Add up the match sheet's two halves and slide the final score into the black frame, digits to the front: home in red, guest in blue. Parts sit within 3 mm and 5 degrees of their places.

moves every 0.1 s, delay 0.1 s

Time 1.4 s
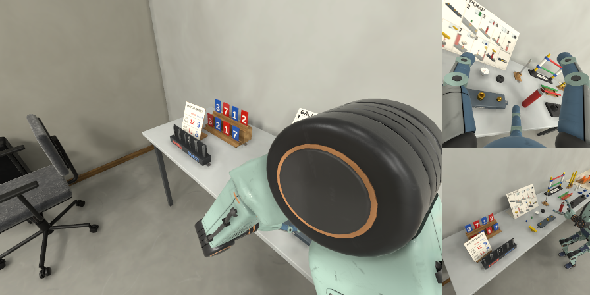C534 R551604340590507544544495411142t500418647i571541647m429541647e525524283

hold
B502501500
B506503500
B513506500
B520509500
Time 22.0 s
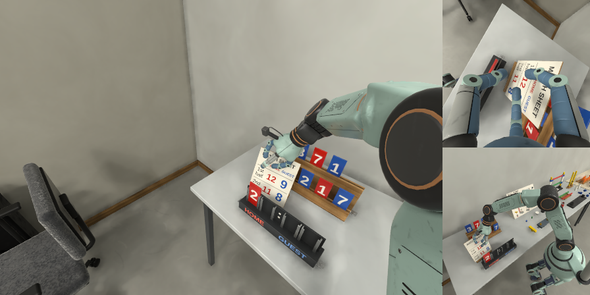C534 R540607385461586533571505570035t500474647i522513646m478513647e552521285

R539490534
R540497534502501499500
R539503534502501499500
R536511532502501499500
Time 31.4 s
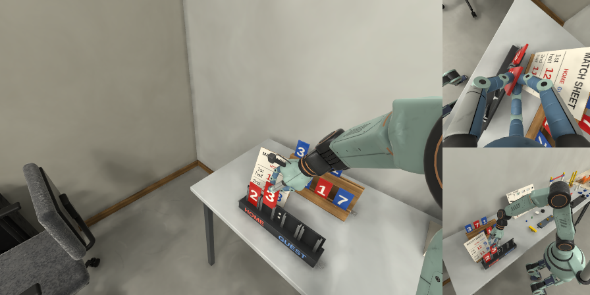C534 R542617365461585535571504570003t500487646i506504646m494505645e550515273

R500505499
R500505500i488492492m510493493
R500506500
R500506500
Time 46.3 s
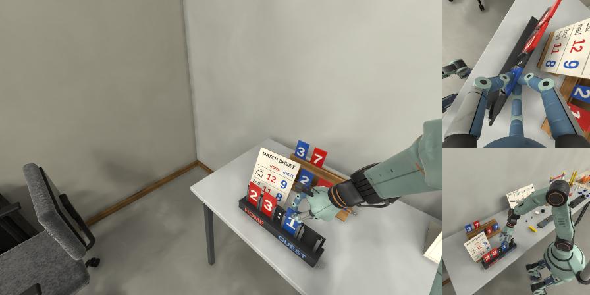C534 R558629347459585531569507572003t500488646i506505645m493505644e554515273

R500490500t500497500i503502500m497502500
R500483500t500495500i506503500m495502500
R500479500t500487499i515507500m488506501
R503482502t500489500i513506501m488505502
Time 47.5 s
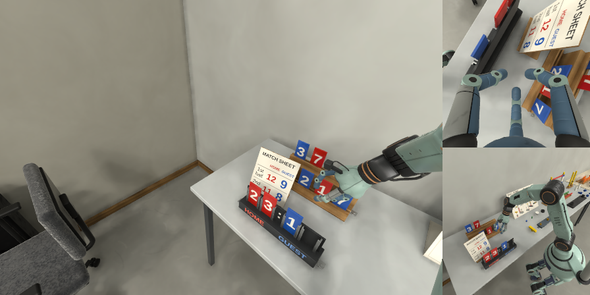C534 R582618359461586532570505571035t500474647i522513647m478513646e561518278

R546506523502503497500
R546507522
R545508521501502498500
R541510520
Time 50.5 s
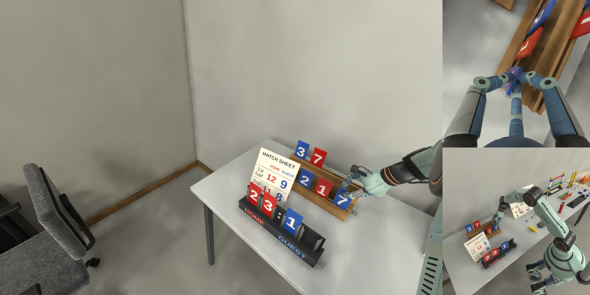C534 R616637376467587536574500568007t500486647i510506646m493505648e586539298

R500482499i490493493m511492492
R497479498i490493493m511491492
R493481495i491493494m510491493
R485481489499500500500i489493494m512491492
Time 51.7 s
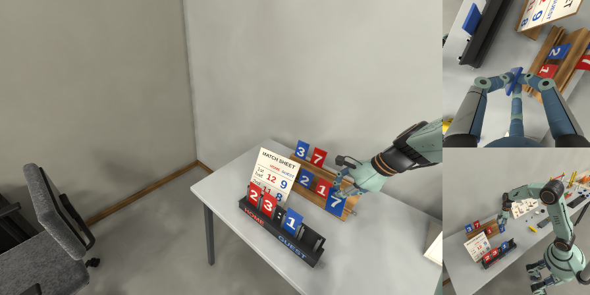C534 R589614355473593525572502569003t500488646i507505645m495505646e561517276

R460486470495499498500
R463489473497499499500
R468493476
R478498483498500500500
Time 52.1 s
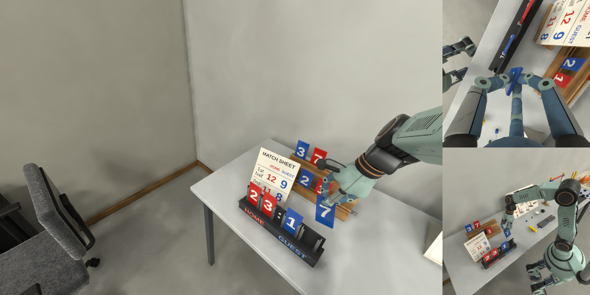C534 R572608343477596519572503570003t500488646i507505645m495505646e550511262

R486502490
R494503496
R498501499
hold
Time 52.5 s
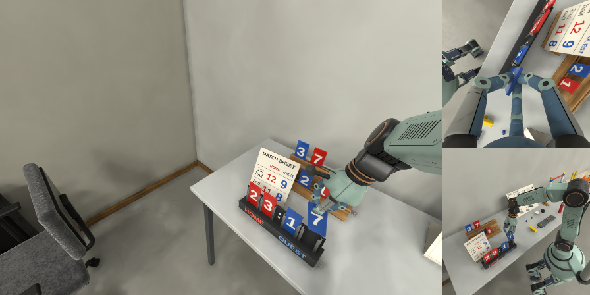C534 R565608337478596517572504570003t500488646i507505645m495505646e547510256

hold
hold
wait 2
R501501500501500501500
R502503500501500502500
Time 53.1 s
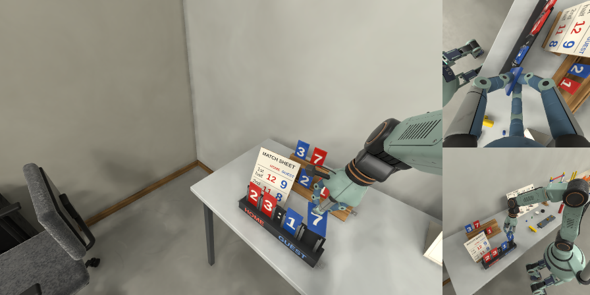C534 R565608337477596517572505570003t500488646i507505645m495505646e547510256

R503504500501501503500
R503505501
R502506500501500501500
R500506500
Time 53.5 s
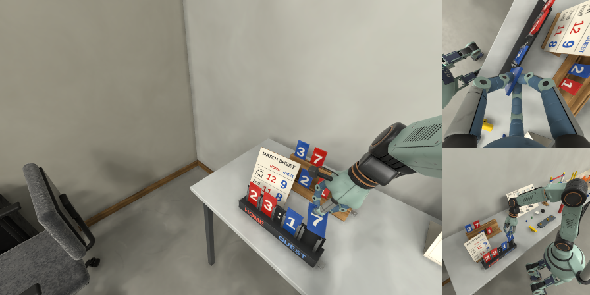C534 R566610337474595519572506569003t500488646i507505645m495505646e547510257

R501504502
R502503503
R502503504
R499502504
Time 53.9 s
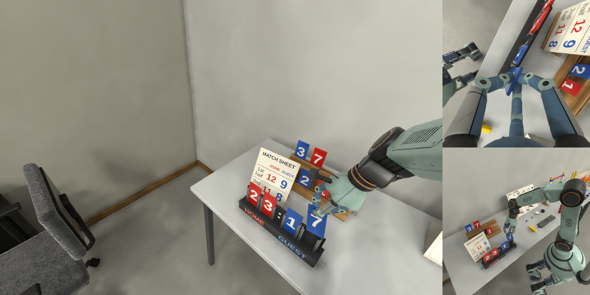C534 R567612338474595519572506569003t500488646i507505645m495505646e548510259

R497500504500499500500
R496500504
R498501502501499501500
R501503499503499503500
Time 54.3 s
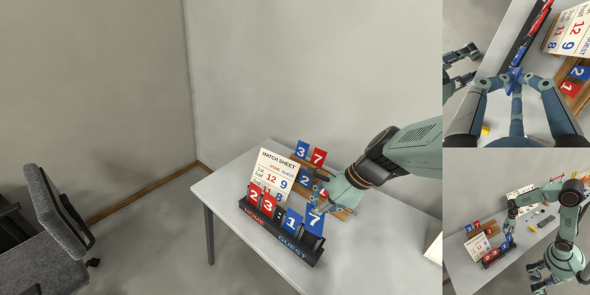C534 R566612340474595519571506570003t500488646i507505645m495505646e549511260

R504503497504499504500
R505503496504499504500
R504503496505499505500
R504503496505500505500
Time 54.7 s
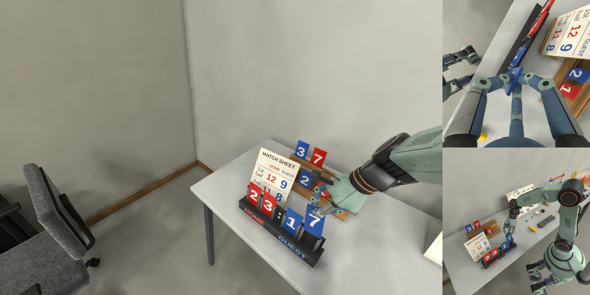C534 R567613339469592523570506571003t500488646i507505645m495504646e549511260

R504503496504501503500
R502504496503501502500
R502503496503501502500
R502503496502501503500
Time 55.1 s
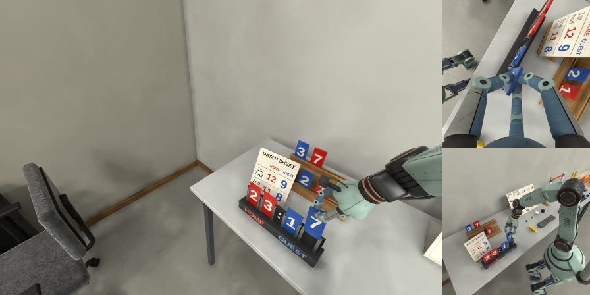C534 R568615338464588529570505571003t500488646i507505645m495504646e549511260

R503503496502501503500
R502505497502501502500
R500506498
R500506499
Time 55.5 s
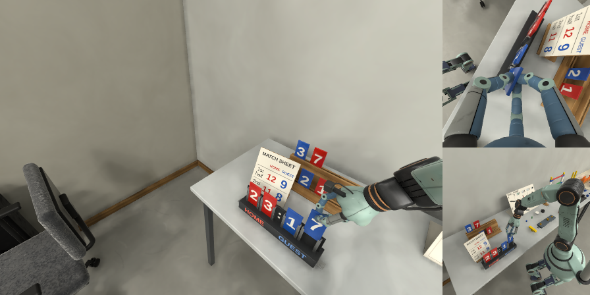C534 R569616336461586533571506570003t500488646i507505645m495504646e550511261

R500505499
R500505499
R500506499
R500506500
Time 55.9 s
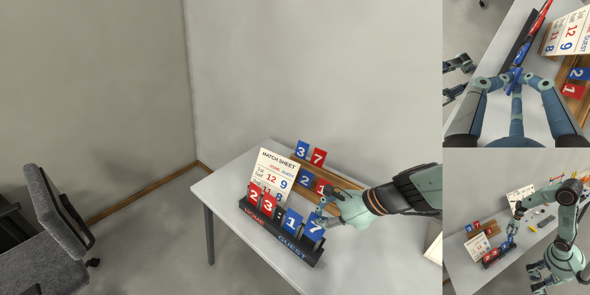C534 R569619336461586533571505570003t500488646i507505645m495505646e551511262

R500506500
R500506500
R500505500
R500505500
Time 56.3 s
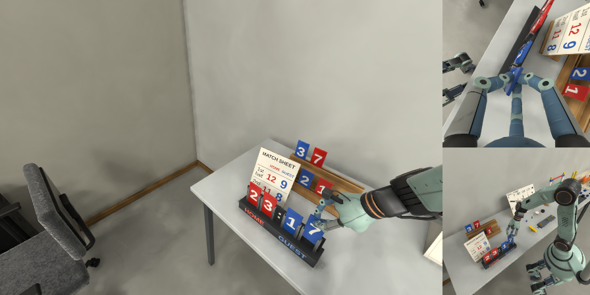C534 R569621335461586533571505570003t500488646i507505645m495505646e552512263

R500505500
R500506500
R500506500
R500506500
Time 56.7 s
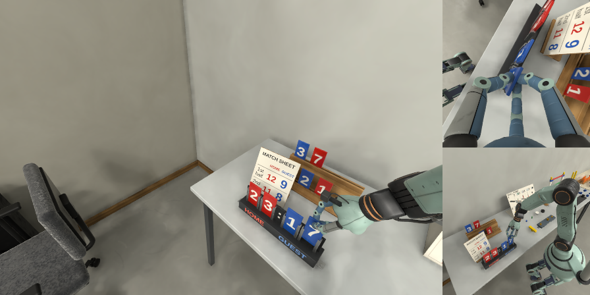C534 R569623336461586533571505570003t500488646i507505645m495505646e553512265

R500505500
R500505500
R500506500
R500506500
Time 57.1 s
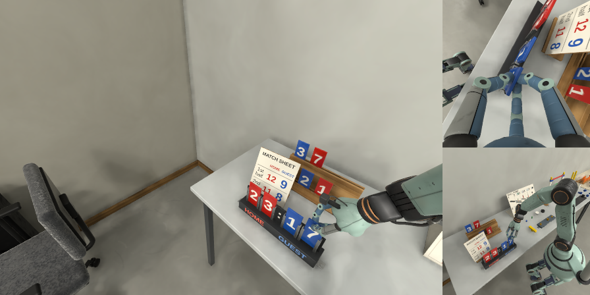C534 R569626336461586533571505570003t500488646i507505645m495505646e554512266

R500505500
R500505500
R500506500
R500504500
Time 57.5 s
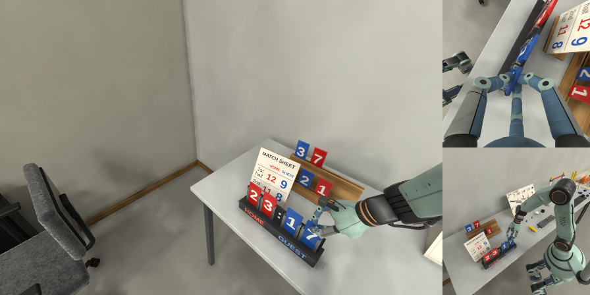C534 R569629336461586533571505570003t500488646i507505645m495505646e555513268

hold
R500500500
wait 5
R500500500t500506497i495496496m506496496
R500499500t500501500i499500500m501500500
R500495500t500498500i502501500m498501500
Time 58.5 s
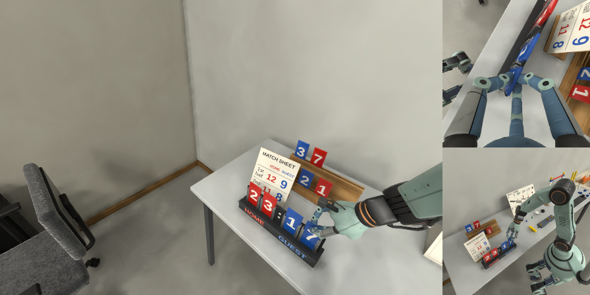C534 R569629336461586533571505570003t500487647i507505645m495505646e555513268

R500489500t500496500i504502500m496502500
R500482500t500490499i509505500m488506499
R500475500t500477499i520510501m478511500
R501468501t500475500i525513501m474514501
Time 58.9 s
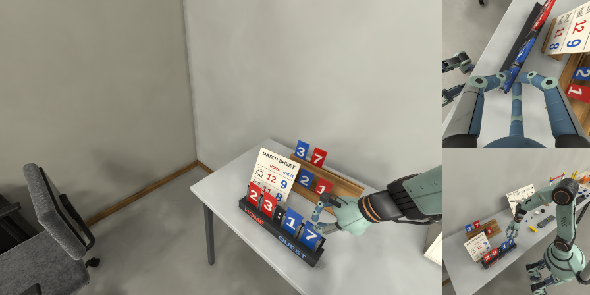C534 R569623336461586533571505570018t500480646i513508646m488509646e553512265

R502465502t500483500
R504465503m489506500
R505467505
R505475505
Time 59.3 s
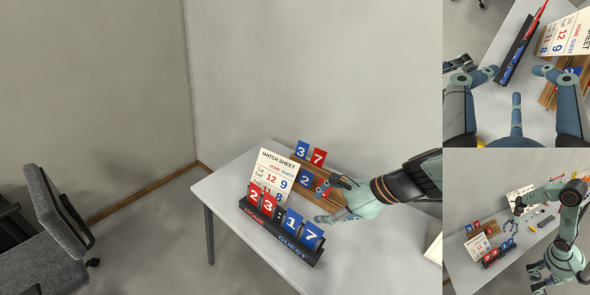C534 R570608337461586533571505570065t500459647i535520647m466520647e548510258

R505482505m499500500
R503491503
hold
hold
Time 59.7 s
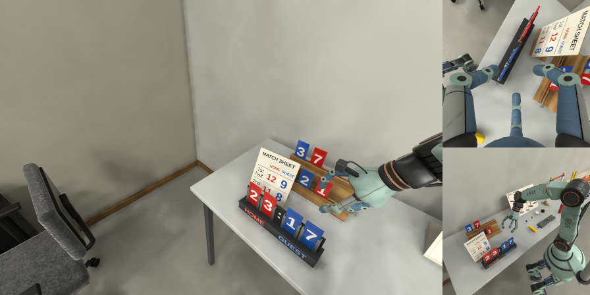C534 R572602338461586533571505570066t500459646i535520646m465521647e547510257

hold
hold
hold
hold
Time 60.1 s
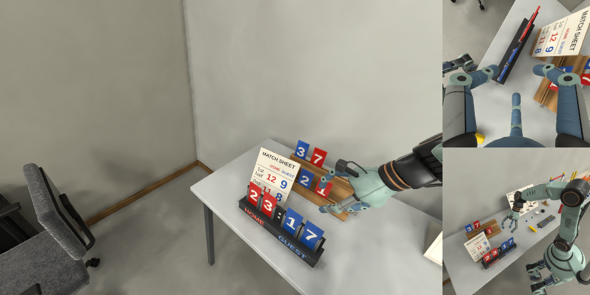C534 R572602338461586533571505570066t500459646i535520646m465521647e547510257

hold
hold
hold
hold
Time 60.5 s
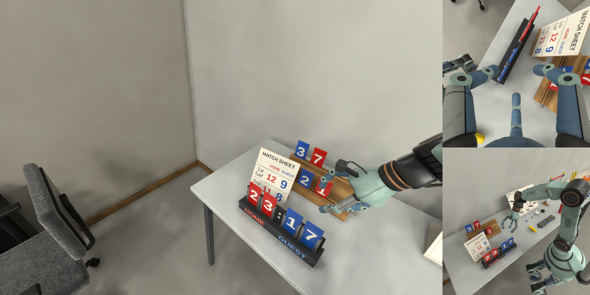C534 R572602338461586533571505570066t500459646i535520646m465521647e547510257

done
